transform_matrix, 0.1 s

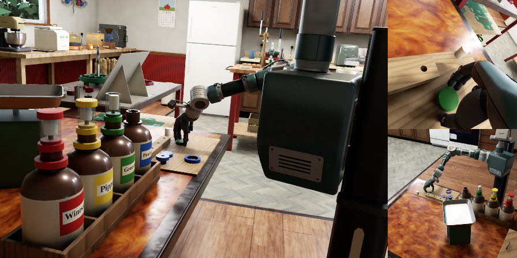R 608 -425 785, 0 0 -100, 82 -57 0, 49, tips 15 15 124, 24 79 125, 6 79 125, -10 40 65, -22 39 59. Base. Camera -111 764 1202, 47 -84 -25, -86 -50 7
matrix: 0.568 0.823 -0.004 0.608 0.823 -0.568 -0.003 -0.425 -0.005 -0.002 -1.000 0.785; gripper: 0.049; thumb: 0.015 0.015 0.124; index: 0.024 0.079 0.125; middle: 0.006 0.079 0.125; ring: -0.010 0.040 0.065; little: -0.022 0.039 0.059
base: 0.000 0.000 0.000

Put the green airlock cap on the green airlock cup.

matrix: 0.568 0.823 -0.005 0.608 0.823 -0.568 -0.002 -0.425 -0.005 -0.003 -1.000 0.784; gripper: 0.036; thumb: 0.015 0.023 0.124; index: 0.024 0.071 0.125; middle: 0.006 0.071 0.125; ring: -0.010 0.040 0.066
